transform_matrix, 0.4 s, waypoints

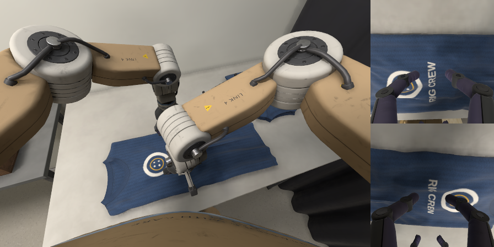R 274 14 92, 20 6 -98, -30 96 0, 45, tips 0 -31 146, 0 31 147. L 423 56 91, -7 -2 -100, 30 -95 0, 44, tips 0 31 146, 0 -30 147. Base. Head 0 54. Camera 91 2 615, 58 0 -81, 0 -100 0
right matrix: -0.934 -0.297 0.199 0.274 -0.291 0.955 0.059 0.014 -0.208 -0.003 -0.978 0.092; gripper: 0.045; thumb: 0.000 -0.031 0.146; index: 0.000 0.031 0.147
left matrix: 0.952 0.298 -0.071 0.423 0.297 -0.955 -0.022 0.056 -0.074 0.000 -0.997 0.091; gripper: 0.044; thumb: 0.000 0.031 0.146; index: 0.000 -0.030 0.147
base: 0.000 0.000 0.000
head: -0.001 0.948

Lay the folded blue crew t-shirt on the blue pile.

right matrix: -0.934 -0.297 0.199 0.276 -0.291 0.955 0.060 0.010 -0.208 -0.002 -0.978 0.092; index: 0.000 0.030 0.146
left matrix: 0.952 0.297 -0.070 0.424 0.296 -0.955 -0.029 0.052 -0.076 0.007 -0.997 0.091; index: 0.000 -0.031 0.147
base: 0.016 -0.053 0.000
